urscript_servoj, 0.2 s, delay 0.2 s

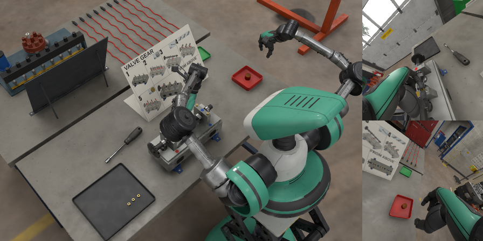R joints 109 87 -75 114 -103 86 -140, 473 -399 250, 0 0 -100, 97 -25 0, 23, tips 15 21 125, 15 73 125, 6 44 74, -10 40 66, -21 39 59. L joints 129 11 -119 82 114 -111 163, 486 96 168, -1 1 -100, 26 -97 -1, 0, tips 18 -35 106, 19 -56 108, 7 -45 63, -10 -43 56, -22 -42 51. Torso joints 226. Base. Camera -263 698 1404, 47 -38 -80, -65 -76 -2
servoj([1.9108, 1.5137, -1.3067, 1.9916, -1.7990, 1.4983, -2.4415]) # right
rq_move(194) # right
set_thumb([0.015, 0.021, 0.125]) # right
set_index([0.015, 0.073, 0.125]) # right
set_middle([0.006, 0.044, 0.074]) # right
set_ring([-0.010, 0.040, 0.066]) # right
set_little([-0.021, 0.039, 0.059]) # right
servoj([2.2568, 0.1878, -2.0790, 1.4266, 1.9881, -1.9410, 2.8415]) # left
rq_move(254) # left
set_thumb([0.018, -0.035, 0.106]) # left
set_index([0.019, -0.056, 0.108]) # left
set_middle([0.007, -0.045, 0.063]) # left
set_ring([-0.010, -0.043, 0.056]) # left
set_little([-0.022, -0.042, 0.051]) # left
set_torso([0.226])
set_base([0.000, 0.000, 0.0000])

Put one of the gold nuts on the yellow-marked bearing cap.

rq_move(195) # right
set_ring([-0.010, 0.040, 0.065]) # right
set_little([-0.021, 0.039, 0.060]) # right
servoj([2.2478, 0.1923, -2.0819, 1.4317, 1.9781, -1.9304, 2.8393]) # left
rq_move(255) # left
set_thumb([0.018, -0.041, 0.104]) # left
set_index([0.021, -0.048, 0.103]) # left
set_little([-0.021, -0.041, 0.052]) # left
set_base([0.000, 0.000, 0.0001])
